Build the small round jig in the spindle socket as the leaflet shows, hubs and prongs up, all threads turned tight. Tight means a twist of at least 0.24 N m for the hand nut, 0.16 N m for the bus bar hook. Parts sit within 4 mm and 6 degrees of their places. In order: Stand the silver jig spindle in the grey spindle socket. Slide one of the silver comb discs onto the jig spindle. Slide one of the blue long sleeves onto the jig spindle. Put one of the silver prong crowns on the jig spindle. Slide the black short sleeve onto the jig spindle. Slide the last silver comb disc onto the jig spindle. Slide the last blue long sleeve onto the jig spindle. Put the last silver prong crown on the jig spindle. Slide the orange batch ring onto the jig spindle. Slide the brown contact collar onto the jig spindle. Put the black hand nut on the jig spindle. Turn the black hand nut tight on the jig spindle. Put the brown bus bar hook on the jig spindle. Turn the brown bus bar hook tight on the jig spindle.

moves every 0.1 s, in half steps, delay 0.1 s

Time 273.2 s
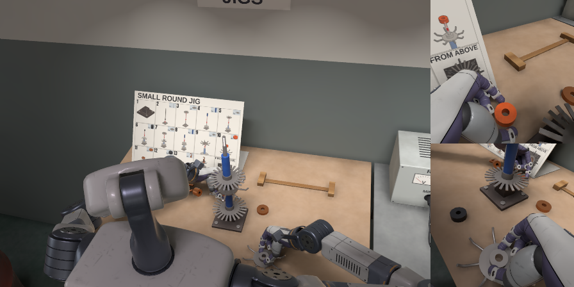C539 R515764442456589486471500596013t516527624i515565625m506544573r490540565l479539558e595707362 L488765509551579466445500417025t515481624i515425626m506457574r490460566l479461559e381732458

R500490500t500512497i501489497m500500497r500500497l501501497
R501474502t500510498i501490498m500500497r500500497l501501497
R499444503500502500500t500505499i500495499m500500497
R499414507m500500497r500500497l500500498
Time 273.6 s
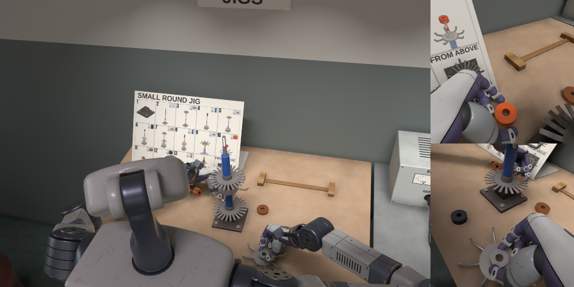C539 R515758442456589487471500596013t515527624i515565625m507544569r490540561l479540555e596705362 L488766509551579466445500417025t515481624i515425626m506457574r490460566l479461559e381732458

R498390522500504500500t501506499i501494498m500500497l500500498e506468515
R495378537500508500500t501508498i502492497m500500497r500501497e503470535
R494374544500510500500t501509498i502491497m500500497l500501498e499472548
R493374547498512501500t501511497i502490497m500500497e499476553
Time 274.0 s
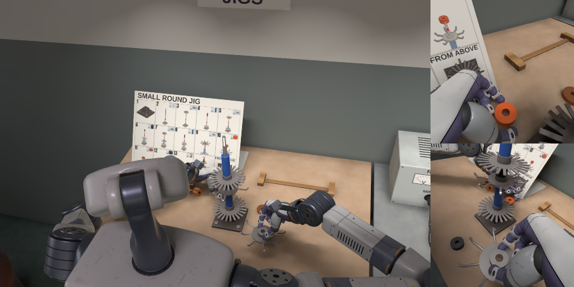C539 R514734448455589489476500597013t516527624i516565625m507544565r490541558l479540553e596699367 L488766509551579466445500417025t515481624i515425626m506457574r490460566l479461559e381732458

R495374546498512501500t501513497i501489497m500501498r499501499e496472559
R495374546500510500500i501488497r499501499l500501499e490466567
R493374547500510500500t501513497m500501499e489460567
R493376547500510500500i502487497r500501499
